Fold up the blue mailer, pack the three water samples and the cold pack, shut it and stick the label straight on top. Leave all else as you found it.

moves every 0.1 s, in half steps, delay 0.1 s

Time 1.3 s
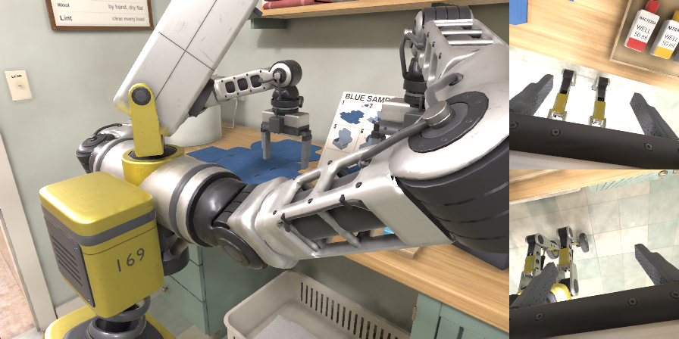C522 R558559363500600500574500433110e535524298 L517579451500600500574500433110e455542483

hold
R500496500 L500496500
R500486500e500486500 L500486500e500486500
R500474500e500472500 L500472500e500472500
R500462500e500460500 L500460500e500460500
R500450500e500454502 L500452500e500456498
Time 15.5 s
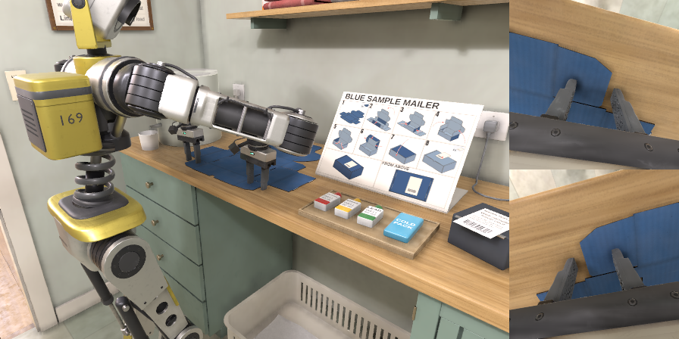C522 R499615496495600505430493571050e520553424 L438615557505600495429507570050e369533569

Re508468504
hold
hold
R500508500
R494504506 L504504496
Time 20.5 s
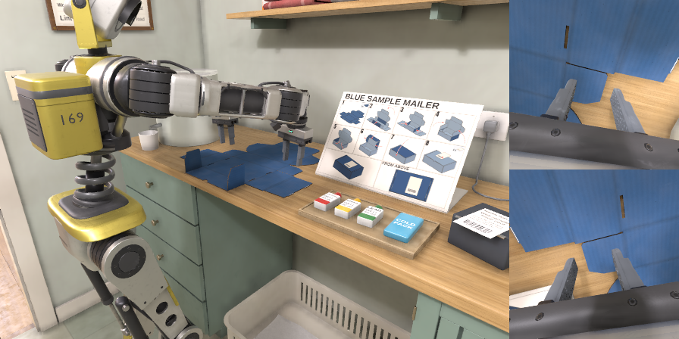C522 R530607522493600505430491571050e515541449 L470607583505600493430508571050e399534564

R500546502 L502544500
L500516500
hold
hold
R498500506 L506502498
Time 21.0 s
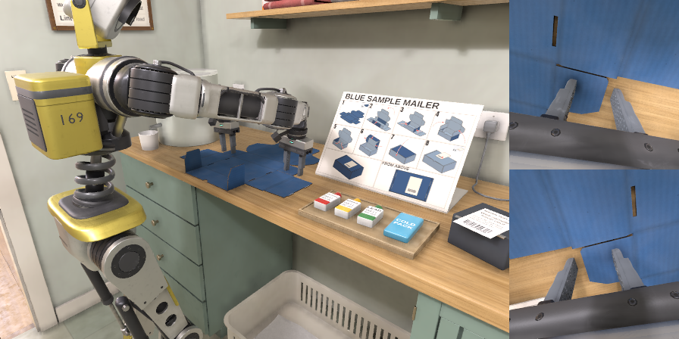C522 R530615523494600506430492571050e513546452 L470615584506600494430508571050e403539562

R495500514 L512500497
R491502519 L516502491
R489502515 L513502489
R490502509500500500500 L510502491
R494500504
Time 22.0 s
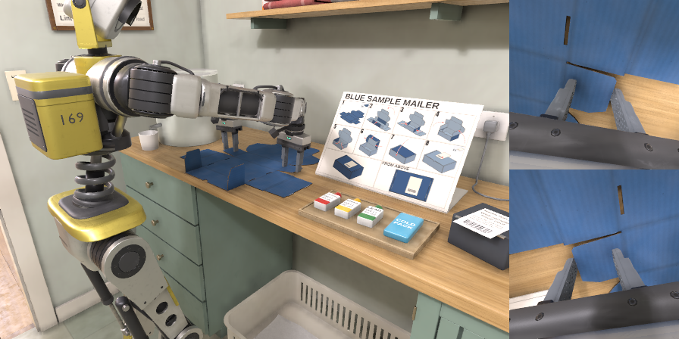C522 R529611526495600505430493571051e511544455 L473611582505600495430507571050e405538561

R481460519504500504500 L519460481496500496500
R475462523506500506500 L523462477494500494500
R472466528509498510500 L526466472491500490500
R466474532515498517500 L532472466483502483500
R462480536523500525500 L538480462475502475500
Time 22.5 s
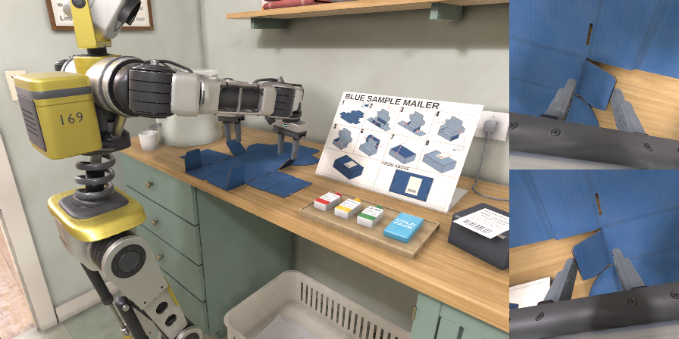C522 R525601530492599509430488571051e512540456 L477601578509599492430512570051e405533562

R458490540530500528500 L542490458470502472500
R456502543530498530500 L544502455470500472500
R456518543528498532500 L544518455468500472500
R458534540526500531500 L540532460468502472500
R466550532526500529500 L532550468470502474500
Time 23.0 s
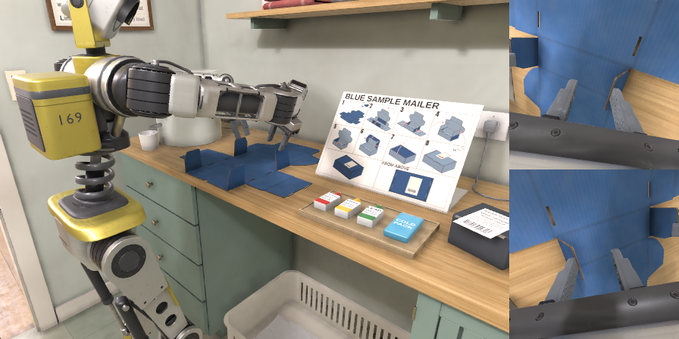C522 R514595540468589532437455563050e512543454 L487595568532589468437545564049e402536562

R472540532528500528500 L532542472472500472500
R479540519521500521500 L521540477479498477500
R485548515515500513500 L513546485487498487500
R492536508 L508536494494500494500
R498508502 L504510498
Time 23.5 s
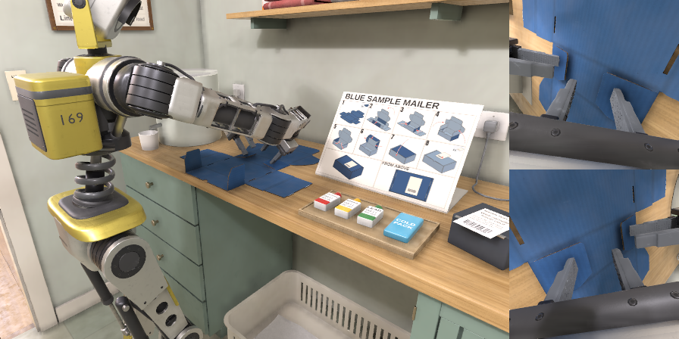C522 R509608546453575547447434553049e508555454 L493608562547575453447566553049e403550559

R502476498494500496500 L500474500506500506500
R506440492487500491500 L494440506511500511500
R519410481483500481500 L481410519519500517500
R528410464477500475500 L464410528523500523500e483420523
R530444436475500475500 L436442530523500525500e459432524
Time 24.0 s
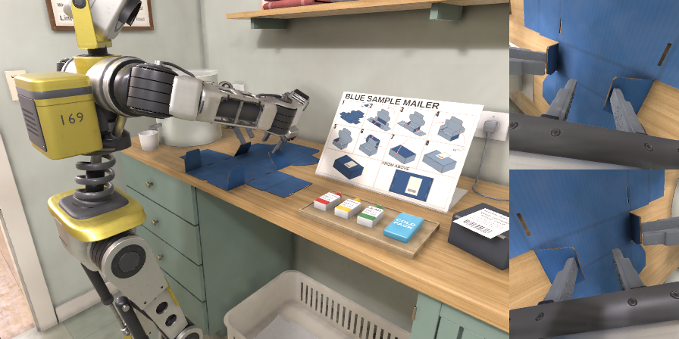C522 R511594543461583540441444559050e512548452 L490594565540583461442556559050e401542562

R527482408477500477500 L409482525521500525500e437454526
R522502395479500479500 L395502520521500523500e425470524
R518506393479500481500 L393506518519500521500e421474519
R514512395481500483500 L395512516517502519500
R510520395483500485500 L396520510515502517500
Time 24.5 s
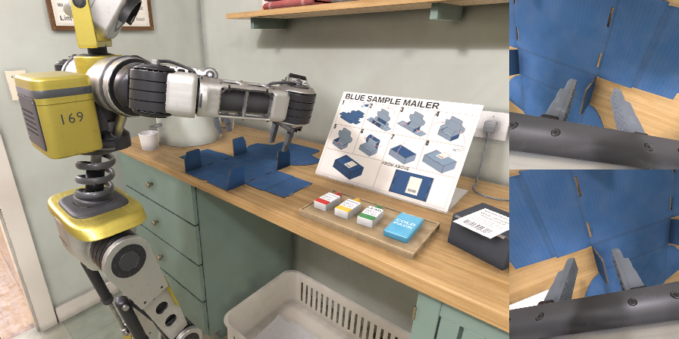C522 R517590519479595522433470568050e520539437 L465590571521595479433530567050e385529568

R506530397485500489500 L400528504513500513500
R502534400487500491500 L400532502511500511500
R498536402489500491500 L402536500509500512500
R499538404489498491500 L404538499509500510500
R499548410490498493500 L410548499509500510500
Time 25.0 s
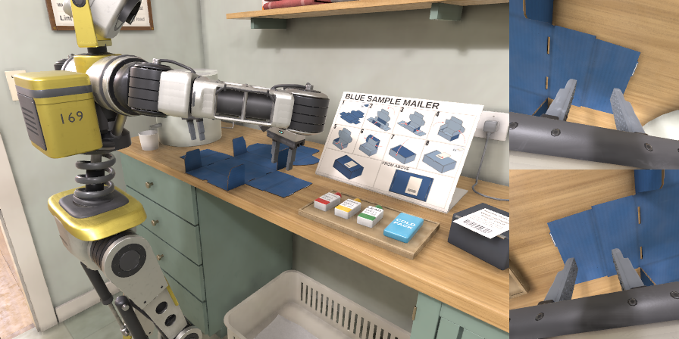C522 R518598492490599511431485571050e524539416 L439598572510599490430515570050e365528569

R500558422492500492500 L422558498509500510500
R497568454 L454568497
R497568484498500498500e498516498 L484568497
R498544498 L498546500e514508503
R500514500 Le506498502
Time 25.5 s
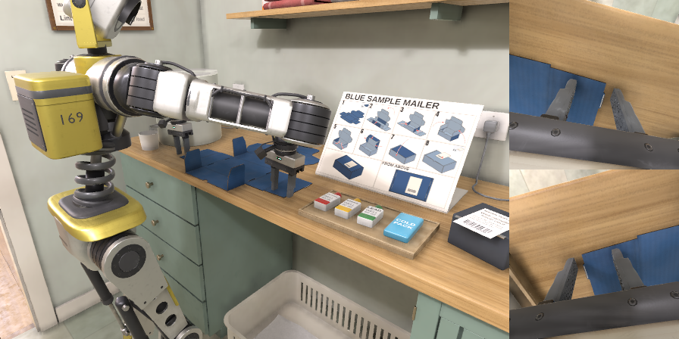C522 R517614478494600506430492571050e522542405 L425614571506600494430508571050e355533567

hold
hold
R496500506 L506500496
R491502511 L511502489
R489502513 L513502487
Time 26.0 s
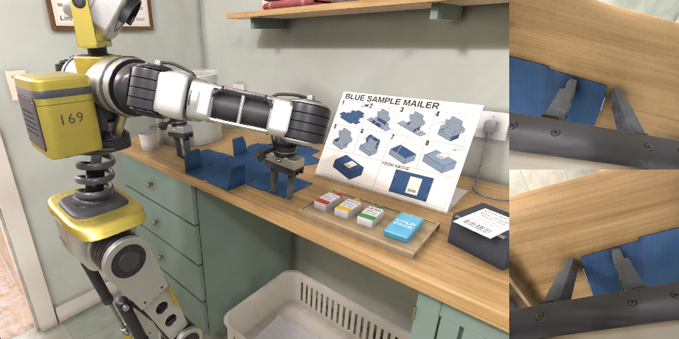C522 R517615479495600505430492571050e522543406 L426615571506600494430508571050e356533567

R489502513 L513502487
R491502511
R490500509 L508500492
R490494509 L508494492
R490484509 L510484491
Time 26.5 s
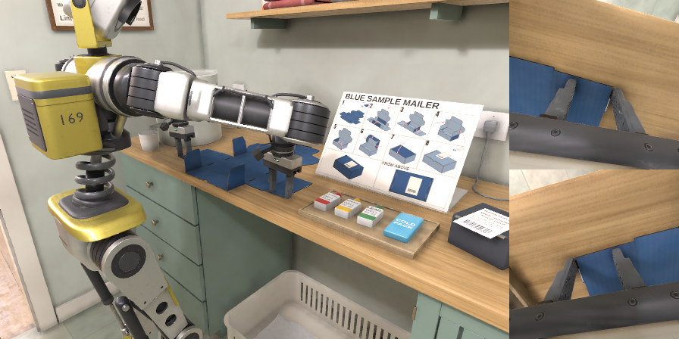C522 R516615480496600504430494572051e522543407 L427615570504600496429506570051e358533568

R489470511 L511470489
R487460515 L513460485
R479454519 L519454479
R473452526 L525452475
R466456532 L532456466
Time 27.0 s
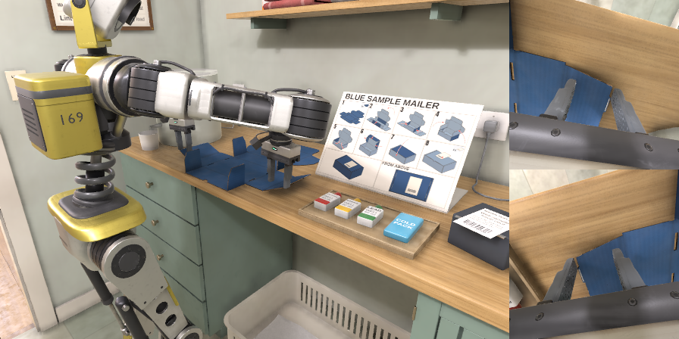C522 R515606481496600504431494572052e523540408 L428606569504600496429506570051e357530568

R460464538 L538462462
R454472543 L544472455
R456480543 L542480458
R479478521506498508500 L521478477492502494500
R508476492509498512500 L492476506489502491500
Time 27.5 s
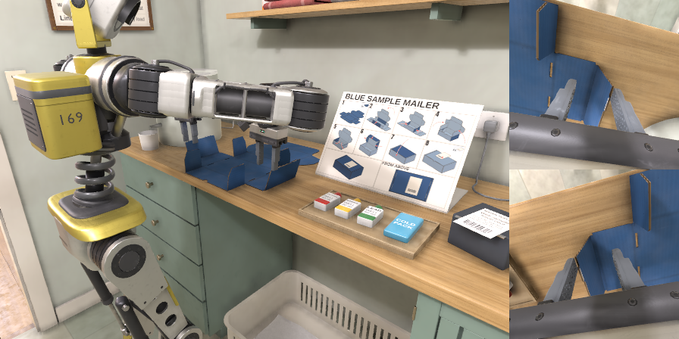C522 R506596490496600505430494571050e524538416 L437596560505600496429507570050e363527569

R538494462509500512500 L462494538489502491500e443498489
R553524445509500510500 L445522553491500490500e437504486
R544552455509500510500 L456552545491500490500
R523564477509500510500 L477564523489500491500
R504562498508500508500 L496562504492500492500
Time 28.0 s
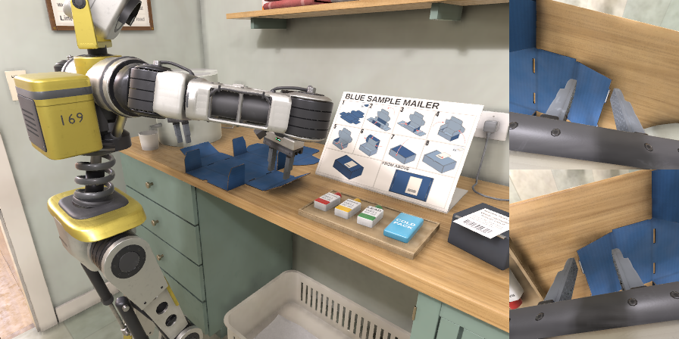C522 R515601480487598513431482570050e523539402 L428601569513598487431519570050e352528566

R493550510506500506500 L509550489494500494500
R479520521502500502500 L521520479500500498500
R473490526498500496500 L526490472504500504500
R470474530496500492500 L530474470506500506500
R472474528494500492500e508486540 L528472472506500506500
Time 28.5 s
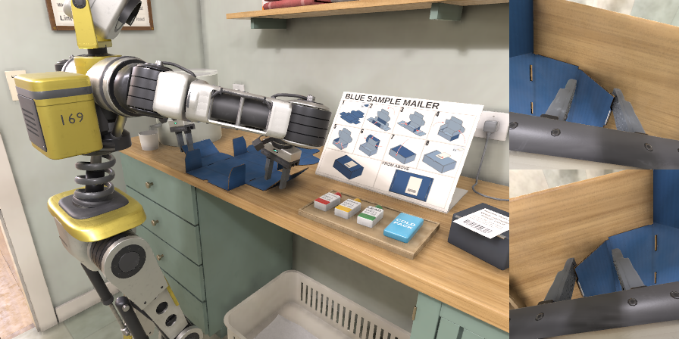C522 R512607484486598515431479570050e522543404 L431607565514598485431521569050e354532567

R481482519e506488528 L519482483504500504500
hold
hold
R500502500500500500460 L500500500500500500460
R500502500500500500460 L500500500500500500460
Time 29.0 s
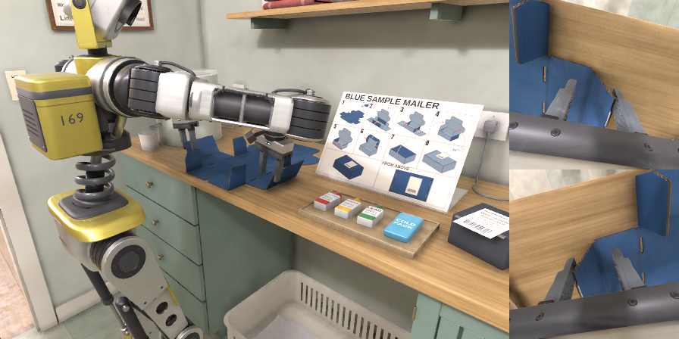C522 R508604488488598513431483570045e523541409 L434604562512599488431517570050e358530568

R500500500500500500471 L500500500500500500460
R500500500 L500500500500500500480
hold
hold
hold
hold
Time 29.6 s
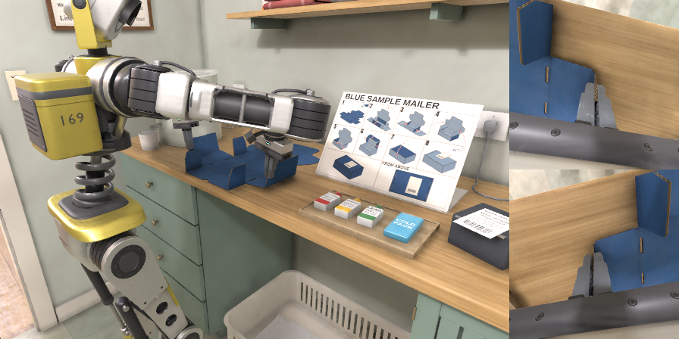C522 R508604488488598513431482570002e523541409 L435603562513598487431518570002e358530568

R498486506492500494500 L504488500506500508500
R493470516487500489500 L512472495513500513500
R485458523485500485500 L519458489515500513500
R479452523487500487500 L523452481513502511500
R472452528489500491500 L526452472511502509500e546470503
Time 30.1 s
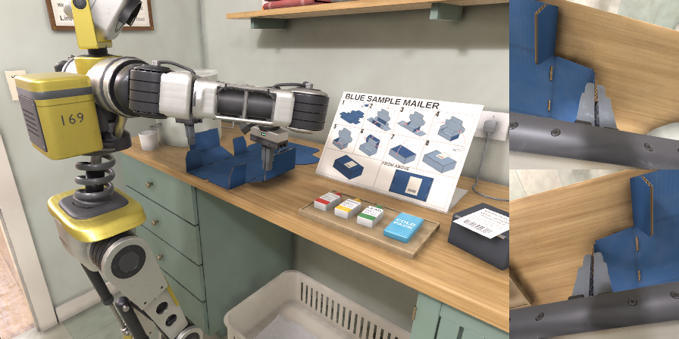C522 R506597491497600504430495571002e524539417 L437597561504600496429506570002e363528569

R470458530490500493500 L530458468509502510500e554470501
R466466534489500491500 L534466466511502509500
R468476532492500492500 L532476468508500508500
R492496506506500508500 L508496494494500492500
R521520479521502525500 L479520521477502477500
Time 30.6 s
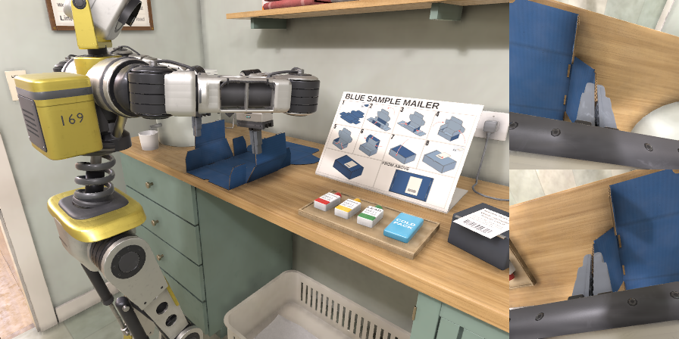C522 R499588498506600495429507570002e522533433 L444588553495600505429493570002e378521569

R534534466528502530500 L466534534470502470500
R528534470526500529540 L470534530472500474540
R517524483517500517540 L483524517483500483540
R508508494506502506540 L494508506496500494540
R500500500500502502540 L498500500500500500540
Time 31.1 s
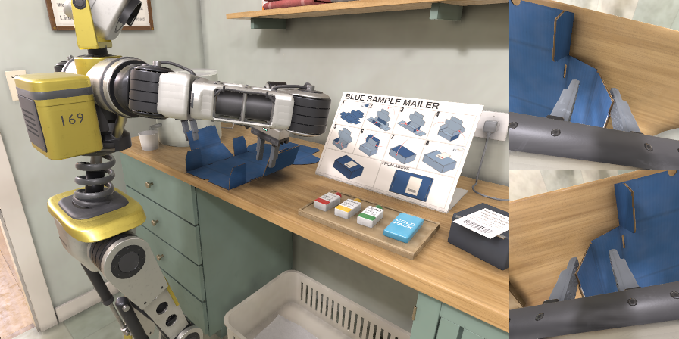C522 R506594492486598515431479569057e524539412 L438594560515598485431521569057e359528568

R500500500500500500521 L500500500500500500521
R502500500500500500500
R498496496 L496494498
R487474487500500496500 L479464481502500504500
R477450475500500492500 L466432462506506506500
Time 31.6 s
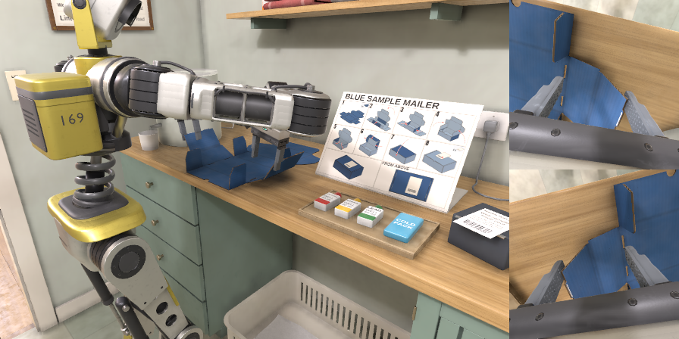C522 R505593491486598515431479569084e524539412 L437593559514598486431520570084e358528568

R466440470499502488500 L481438441510534503500
R461448478501502486460 L512466429514566499514e536478506
R452478501501502482460 L540498428514586497500e573486510
R445506521503502476460 L552518431512594497500e585496511
R442526533503502474481 L553530437506598496500e588508505
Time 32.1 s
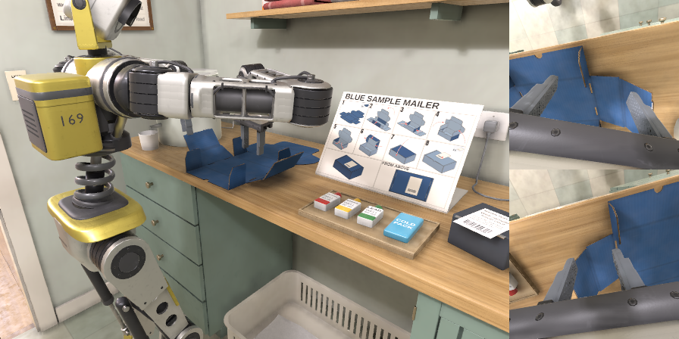C522 R495582487500599516430489570042e524534411 L439583543508599491473511596098e363522569

R446536533507502474500 L551538441500600496500
R457552522509502475500 L545546445496598498500
R471562516513500477500e487526549 L541552450494594496500
R480572507513500481500e488536529 L532574460494576496500
R486572503515500483500 L522594473496554498500
